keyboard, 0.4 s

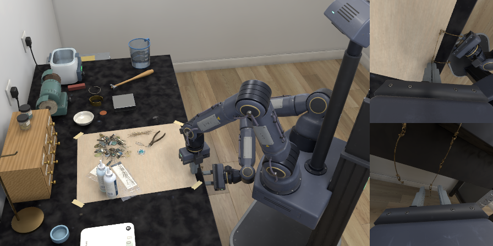R 68 1310 1152, -98 18 4, -4 -43 90, 33. L 47 1143 1051, 0 100 0, 91 0 41, 0. Camera 1936, 1 65 76, 100 -1 0

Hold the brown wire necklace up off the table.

R> s1 x33
